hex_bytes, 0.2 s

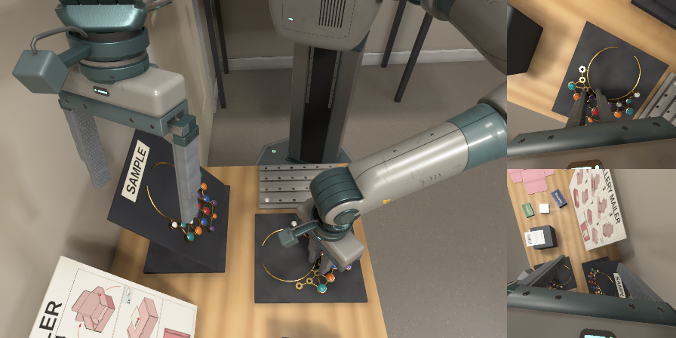R -160 345 236, -10 97 -22, -92 0 40, 128. L 106 680 273, 0 100 0, -55 0 84, 22. Base. Camera 697, -4 79 62, 100 5 0

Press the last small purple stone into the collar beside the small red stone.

7FF7FF7FB8008008000008027F67F3800800800CB1800800800
